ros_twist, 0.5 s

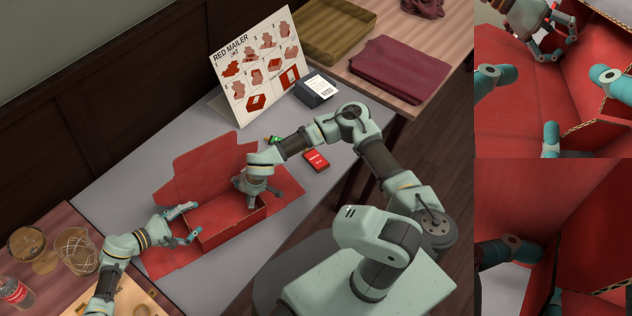R 518 -74 17, 22 0 -97, 0 100 0, 23, tips 0 -19 132, 17 10 132, -17 10 133. L 501 142 108, 9 -96 -25, -86 5 -51, 75, tips 0 46 147, 39 -23 147, -38 -24 146. Base. Camera -65 337 1185, 50 -32 -81, -54 -84 0

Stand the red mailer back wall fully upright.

right_twist: {linear: {x: -0.012, y: -0.040, z: 0.142}, angular: {x: 0.05, y: 0.09, z: 0.00}}
right_gripper: {position: 0.022}
right_thumb: {thumb_x: 0.000, thumb_y: 0.000, thumb_z: 0.000}
right_index: {index_x: -0.002, index_y: 0.000, index_z: 0.001}
right_middle: {middle_x: 0.002, middle_y: 0.000, middle_z: 0.001}
left_twist: {linear: {x: 0.000, y: 0.000, z: 0.000}, angular: {x: 0.00, y: 0.00, z: 0.00}}
left_gripper: {position: 0.085}
left_thumb: {thumb_x: 0.000, thumb_y: -0.002, thumb_z: 0.000}
left_index: {index_x: 0.000, index_y: 0.000, index_z: 0.000}
left_middle: {middle_x: -0.002, middle_y: 0.001, middle_z: 0.000}
cmd_vel: {linear: {x: 0.000, y: 0.000}, angular: {z: 0.000}}
